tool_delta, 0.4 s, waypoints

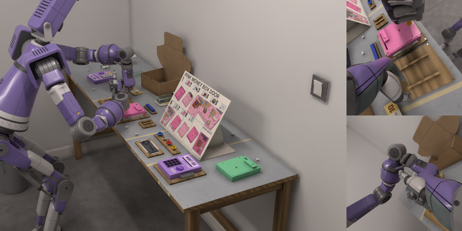R -368 955 2367, -86 -3 51, 52 -7 85, 0, tips 66 95 80, 23 44 59, 5 42 51, -12 42 48. L -282 1053 2502, -30 82 49, -43 -57 70, 18, tips 15 -24 124, 15 -70 125, 7 -43 74, -10 -40 66. Base. Camera 1122, 0 44 90, 100 0 0

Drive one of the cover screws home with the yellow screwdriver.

R500472491550503501500t499501500i500504497m500504503r500503499 L500500500500500500501t500500500i500501500m500500500r500500499 B500500500
